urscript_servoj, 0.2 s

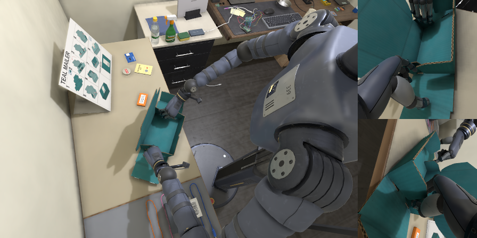R joints 25 32 -70 81 69 -17 -89, 465 -52 855, 61 12 -79, -20 98 0, 0, tips 18 43 122, 23 55 125, 6 52 125, -12 50 121, -28 50 109. L joints 8 47 -56 96 15 -18 11, 415 193 857, 24 3 -97, -65 74 -14, 49, tips 15 -3 124, 15 -90 125, 6 -44 74, -10 -40 66, -22 -39 60. Torso joints 922. Base. Camera 313 380 1747, 6 -44 -90, -92 -38 12
servoj([0.4357, 0.5570, -1.2259, 1.4181, 1.1965, -0.2893, -1.5474]) # right
rq_move(255) # right
set_thumb([0.018, 0.043, 0.122]) # right
set_index([0.023, 0.055, 0.125]) # right
set_middle([0.006, 0.052, 0.125]) # right
set_ring([-0.012, 0.050, 0.121]) # right
set_little([-0.028, 0.050, 0.109]) # right
servoj([0.1359, 0.8268, -0.9704, 1.6703, 0.2613, -0.3179, 0.1850]) # left
rq_move(126) # left
set_thumb([0.015, -0.003, 0.124]) # left
set_index([0.015, -0.090, 0.125]) # left
set_middle([0.006, -0.044, 0.074]) # left
set_ring([-0.010, -0.040, 0.066]) # left
set_little([-0.022, -0.039, 0.060]) # left
set_torso([0.922])
set_base([0.000, 0.000, 0.0000])

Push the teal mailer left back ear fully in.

servoj([0.4467, 0.5459, -1.2452, 1.3870, 1.2426, -0.2779, -1.5822]) # right
set_thumb([0.020, 0.074, 0.104]) # right
set_index([0.019, 0.035, 0.115]) # right
set_middle([0.005, 0.042, 0.120]) # right
set_ring([-0.011, 0.047, 0.119]) # right
set_little([-0.027, 0.050, 0.109]) # right
servoj([0.1401, 0.8159, -0.9718, 1.6635, 0.2598, -0.3219, 0.1836]) # left
rq_move(125) # left
set_little([-0.021, -0.039, 0.060]) # left
set_base([0.000, 0.000, -0.0003])
